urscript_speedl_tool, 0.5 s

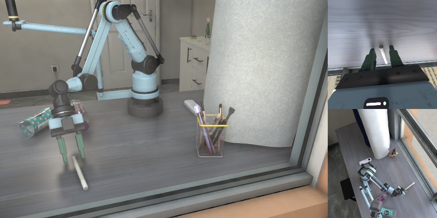R -269 442 645, 26 85 -47, 87 0 49, 39. Camera 460, 0 40 92, 100 0 0

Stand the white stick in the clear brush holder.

speedl(in_tool([0.000, 0.000, 0.000, 0.00, 0.00, 0.00]), a=5)
rq_move(255)
